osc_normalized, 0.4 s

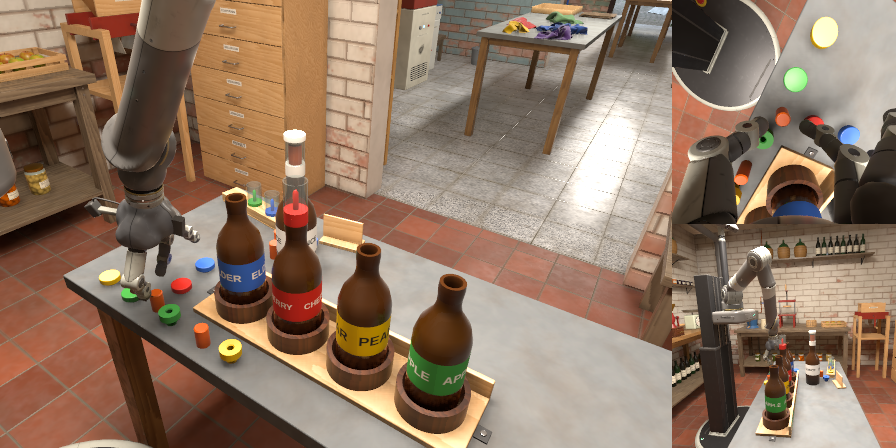R 334 -2 64, -2 15 -99, 87 49 6, 42, tips 0 -33 176, 30 124 157, 0 31 178, -30 124 157. Camera -15 -685 612, 68 51 -52, 61 -79 3

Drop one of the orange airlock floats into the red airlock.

[0.001, -0.004, -0.171, 0.000, 0.000, 0.000, 0.75, 0.000, 0.071, -0.001, 0.000, 0.000, 0.000, 0.000, -0.070, -0.004, 0.000, 0.000, 0.000]
